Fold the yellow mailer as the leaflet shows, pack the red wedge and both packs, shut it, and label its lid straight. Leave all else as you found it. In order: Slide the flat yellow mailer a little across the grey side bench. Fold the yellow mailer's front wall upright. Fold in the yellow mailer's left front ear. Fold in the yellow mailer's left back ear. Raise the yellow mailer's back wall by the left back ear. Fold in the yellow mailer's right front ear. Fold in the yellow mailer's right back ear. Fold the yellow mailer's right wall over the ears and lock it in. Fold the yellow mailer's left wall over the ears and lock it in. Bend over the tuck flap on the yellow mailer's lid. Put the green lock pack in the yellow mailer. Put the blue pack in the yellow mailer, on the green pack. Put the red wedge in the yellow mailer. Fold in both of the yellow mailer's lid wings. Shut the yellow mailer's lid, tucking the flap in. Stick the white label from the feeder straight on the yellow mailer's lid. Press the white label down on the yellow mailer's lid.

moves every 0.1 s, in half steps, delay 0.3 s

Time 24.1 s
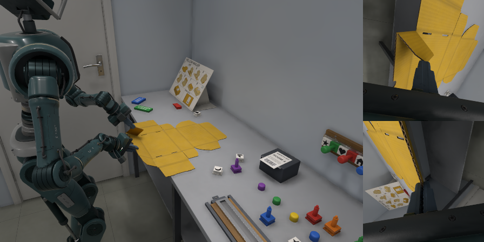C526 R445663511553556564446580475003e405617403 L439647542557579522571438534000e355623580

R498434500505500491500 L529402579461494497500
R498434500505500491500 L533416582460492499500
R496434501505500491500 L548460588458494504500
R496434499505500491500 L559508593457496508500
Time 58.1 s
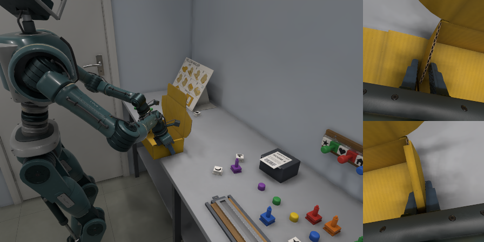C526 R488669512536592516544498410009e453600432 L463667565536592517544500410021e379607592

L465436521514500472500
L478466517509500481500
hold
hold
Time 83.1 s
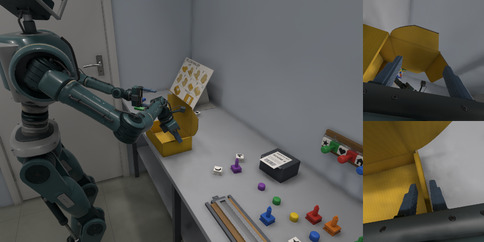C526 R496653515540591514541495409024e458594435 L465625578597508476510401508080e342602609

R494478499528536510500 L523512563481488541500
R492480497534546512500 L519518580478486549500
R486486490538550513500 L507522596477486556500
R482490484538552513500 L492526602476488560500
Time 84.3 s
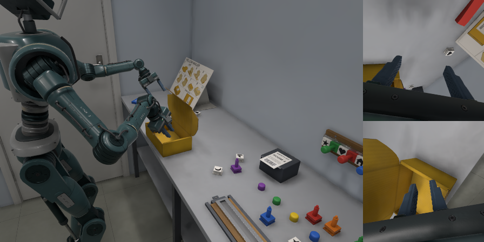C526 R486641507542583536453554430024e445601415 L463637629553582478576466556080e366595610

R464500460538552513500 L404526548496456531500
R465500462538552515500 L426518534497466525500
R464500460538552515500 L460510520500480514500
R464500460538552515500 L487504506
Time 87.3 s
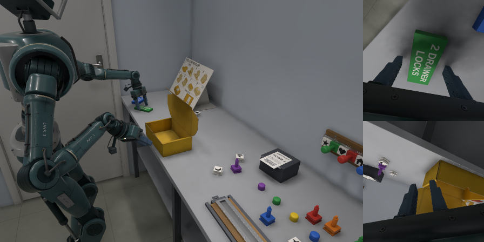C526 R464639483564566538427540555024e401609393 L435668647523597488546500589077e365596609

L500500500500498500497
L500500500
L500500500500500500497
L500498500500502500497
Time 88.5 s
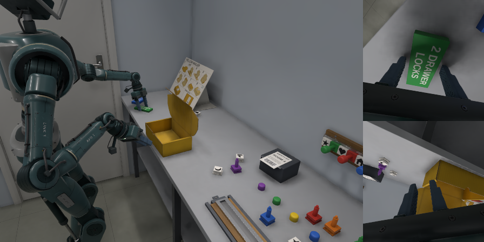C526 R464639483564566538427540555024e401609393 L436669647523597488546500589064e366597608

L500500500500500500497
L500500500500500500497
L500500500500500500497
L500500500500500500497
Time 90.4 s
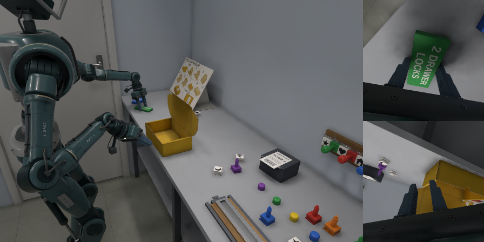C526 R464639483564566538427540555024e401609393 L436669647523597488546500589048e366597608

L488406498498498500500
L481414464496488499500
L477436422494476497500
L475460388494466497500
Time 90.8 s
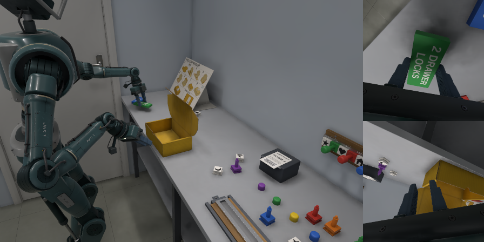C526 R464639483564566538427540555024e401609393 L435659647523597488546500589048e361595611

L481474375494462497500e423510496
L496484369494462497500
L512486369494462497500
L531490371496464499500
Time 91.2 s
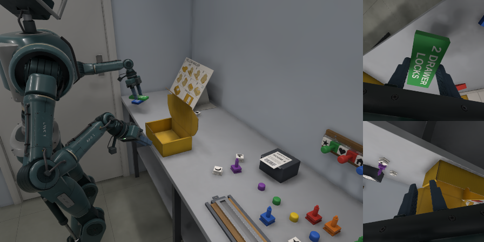C526 R464639483564566538427540555024e401609393 L431645634527596489532501595048e346595614

L542492377500466500500
L554494380502466502500
L561494383500468502500
L567494386500470502500
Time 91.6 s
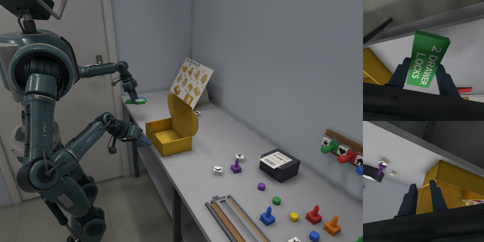C526 R464639483564566538427540555024e401610393 L433641607531595494506504600048e341600611

L574496393503472504500
L583498398503474504500
L590502407501476504500
L599504416501482506500
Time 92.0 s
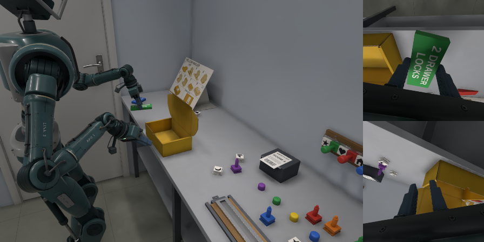C526 R464639483564566538427540555024e401610393 L445640582531595502483503598048e359609600

L603504427501486506500
L593504441501490504500
L571506456500492502500
R500500500 L541504476
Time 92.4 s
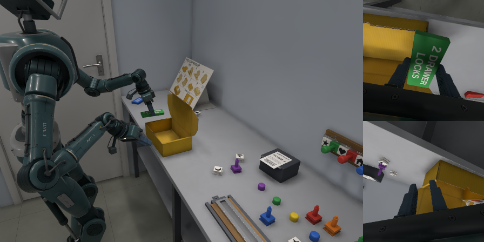C526 R464639483564566538427540555024e401610393 L464641563527596508466501594048e383610583

hold
hold
hold
L500500500500500500500
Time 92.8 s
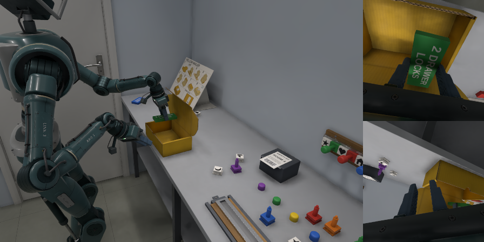C526 R465639483564566538427540555024e401610393 L479642553523597510460500592048e397604571

L500500500
L498512500500498500500
L496532499500496500500
L494554499500496500500
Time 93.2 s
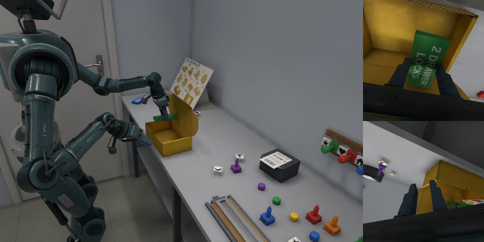C526 R465639483564566538427540555024e401609393 L479642553524597510461500592048e397604571

L492566497500496500500
L492568497500496500500
L494562497500496500500
L498556498
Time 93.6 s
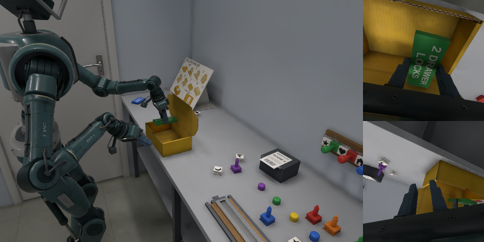C526 R465639483564566538427540555024e401609393 L479648553524597511459500591048e396606570

L500548498
L500540500
L500532500
L500522500500500500513
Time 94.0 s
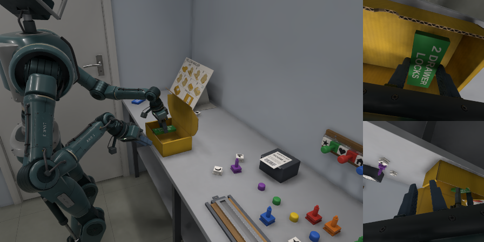C526 R465639483564566538427540555024e401609393 L477661552523597511456500590048e393609568

L500510500
hold
hold
hold
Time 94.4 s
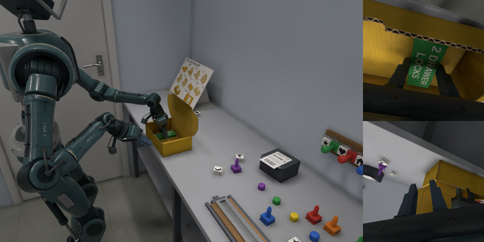C526 R465639483564566538427540555024e401609393 L477668552523597511456500590051e393610566

hold
L500472500
L500442500
L498414500
L494404501500502500528
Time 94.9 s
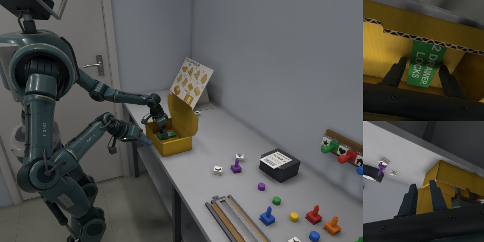C526 R465639483564566538427540555024e401609393 L477668552523597511456500590061e393610566

L484404512496514501500e497486541
L472418530492530501500
L459450554488546502500
L451478567484560500500
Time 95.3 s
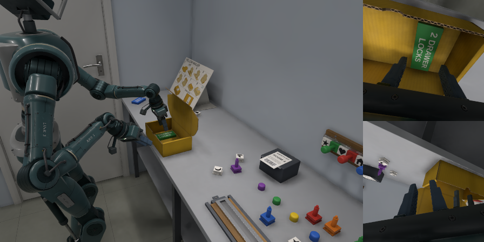C526 R465639483564566538427540555024e401609393 L477653552524597511457500590061e393609569

L446494578482566500500
L444496580484568500500
L441496587488566502500
L438496595494566501500
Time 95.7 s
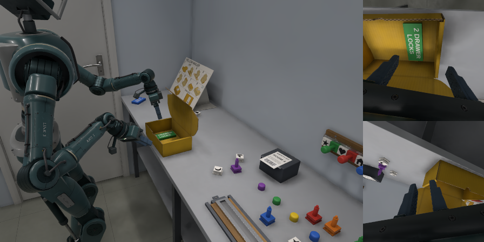C526 R465639483564566538426539555024e401609393 L469641562524597496486507599089e386608583

L434498608502566502500
L431500614510566501500
L430502621516562500500
L432504622520558499500
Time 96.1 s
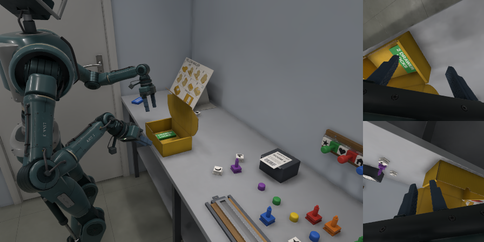C526 R465639483564566538426540555024e401609393 L457640580517596478533515593089e375604598

L434506622526554498500
L434506626530554496500
L439508627532556496500
L445508627534556497500
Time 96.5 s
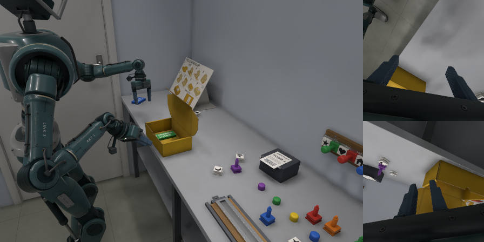C526 R465639483564566538426540555024e401609393 L442640604508598483570507571089e364596610

L452510624536558499500
L458512619536558501500
L467514612537558503500
L476516604537556503500
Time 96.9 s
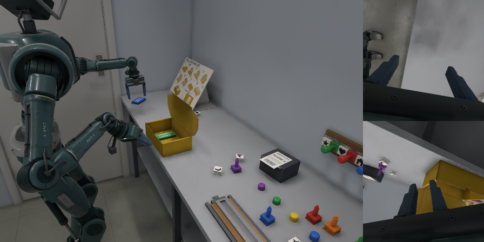C526 R464639483564566538426540555024e401609393 L429642631507600503592492538089e352589617

L483516599537556505500
L486516593537556505500
L489512578531548504500
L492510560525538503500
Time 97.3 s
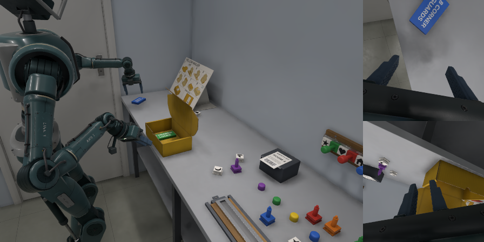C526 R465639483564566538427540555024e401609393 L422644654511596525599490495089e344584620

L496504533514520502500
L500502512506508501500
hold
hold
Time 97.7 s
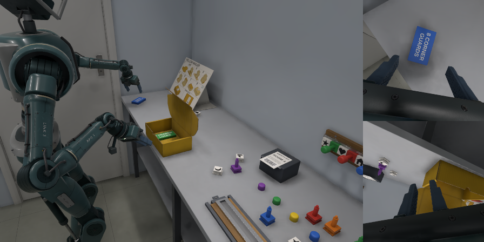C526 R464639483564566538427540555024e401609393 L419647671519589541592499460089e341583620

L503524510500500500497
L509548521
L512566527
L514566530
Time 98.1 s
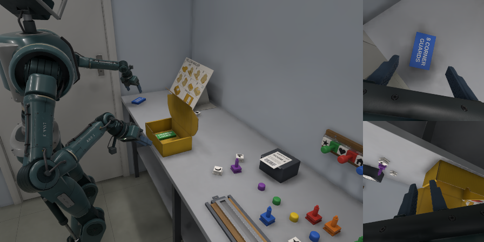C526 R465639483564566538427540555024e401609393 L419647673520588543590500457089e341583620

L514560528
L513552524500502498500
L511542519
L506532513
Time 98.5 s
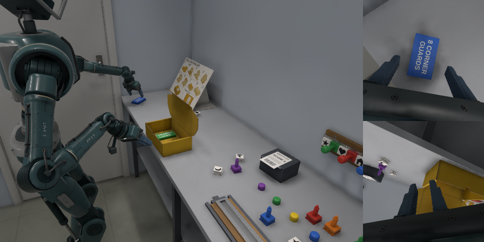C526 R465639483564566538427540555024e401609393 L421659678520588542590501456086e349588618

L503518506
hold
L500500500
L500500500500500502497
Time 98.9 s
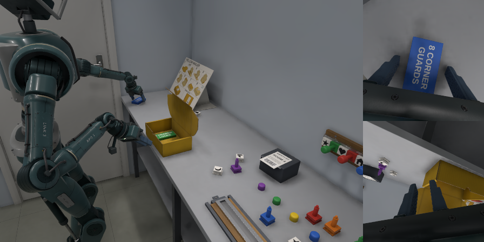C526 R465639483564566538427540555024e401609393 L423668682521588542590500456086e359592614

hold
L500500500500500500497
hold
L500500500500498500497
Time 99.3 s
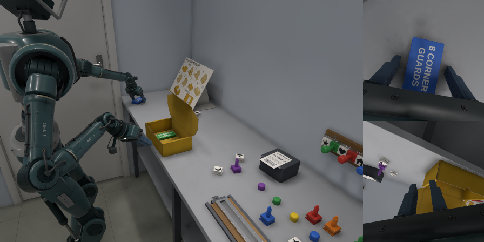C526 R465639483564566538427540555024e401609393 L423669683520588542590500456083e360592614

hold
L500500500500500500497
hold
L500500500500500500497
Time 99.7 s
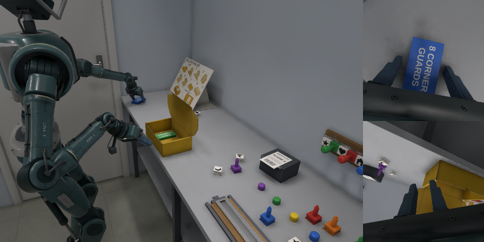C526 R465639483564566538427540555024e401609393 L423669683520588542590500456078e360592614

hold
L500500500500500500497
hold
L500500500500500500497
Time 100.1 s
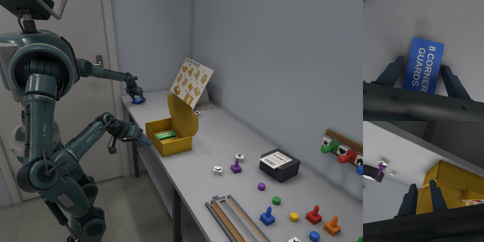C526 R465639483564566538427540555024e401609393 L423669683520588542590500456072e360592614

hold
L500500500500500500497
hold
L500500500500500500497
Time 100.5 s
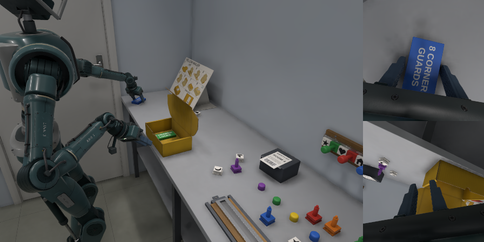C526 R465639483564566538427540555024e401609393 L423669683520588542590500456066e360592614

L500500500
L500500500500500500497
hold
L500500500500500500497
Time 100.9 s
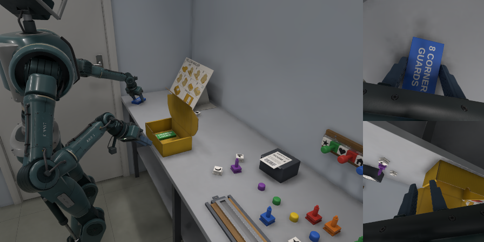C526 R465639483564566538427540555024e401609393 L423669683520588542590500456060e360592614

hold
L500500500500500500497
L500500500500500500497
hold
L500500500500500500497
hold
L500494500
L497472494
L495446491
L492418485
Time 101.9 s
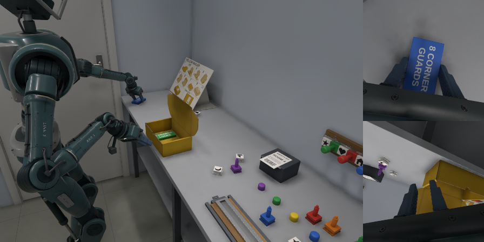C526 R465639483564566538427540555024e401609393 L423669683520588542590500456057e360592614

L491404481502496500500
L490402473510478503500
L493410465519458504500
L496420456523444505500
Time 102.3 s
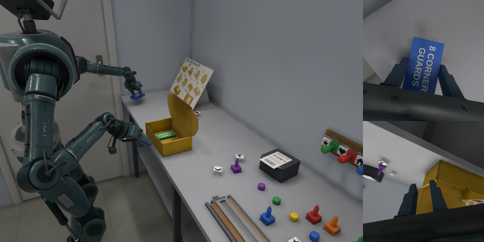C526 R465639483564566538427540555024e401609393 L422656680520588543590500456057e352589617

L499428448525440503500
L508438426518450502500
L519446401510462499500
L528460381497480494500
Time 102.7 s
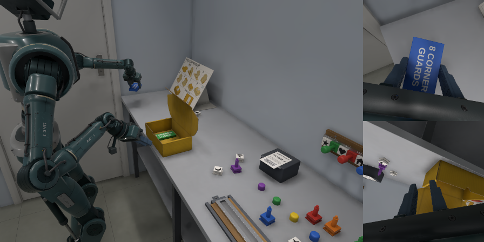C526 R465639483564566538427540555024e401609393 L421638672503582557599506486057e347584620

L537472370487498492500
L541486369481514491500
L544492365476522487500
L546496363472528486500
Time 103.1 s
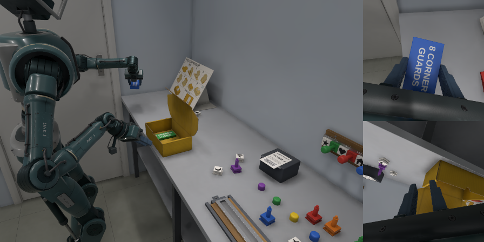C526 R465639483564566538427540555024e401609393 L425628651493580560600503508057e354586618

L547498360470532486500
L549502360470534488500
L550502362474534487500
L552504366478536487500
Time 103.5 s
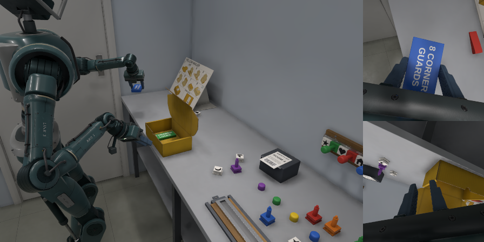C526 R465639483564566538427540555024e401609393 L434626623509589545599494491057e357590616

L555508367480540489500
L559512373489544493500
L564518378497546494500
L571526385508550497500
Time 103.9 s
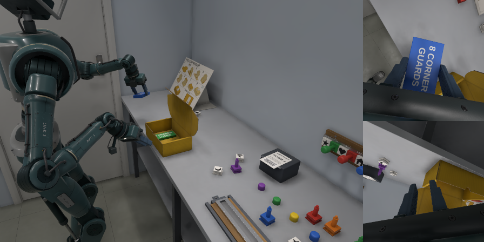C526 R465639483564566538427540555024e401609393 L444627595526593525593482469057e363595611

L577534397516554498500
L580540408526556500500
L578544421532554500500
L568538436530548500500
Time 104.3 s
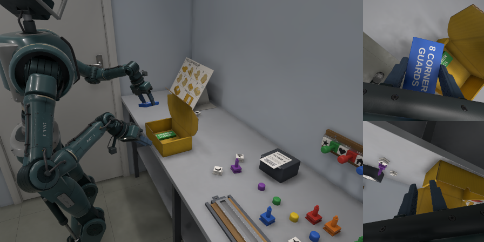C526 R464639483564566538427540555024e401609393 L458631570535592515577480439057e376599602

L554530450524538501500
L531516474514520500500
L511506492
hold
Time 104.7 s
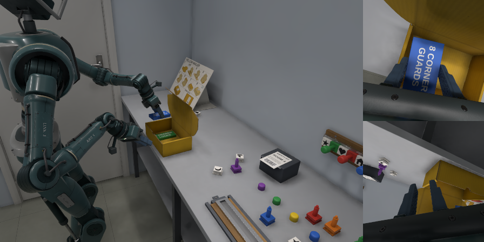C526 R465639483564566538427540555024e401610393 L474640554541589519549497413057e391598590

hold
hold
L500500500
L502514500
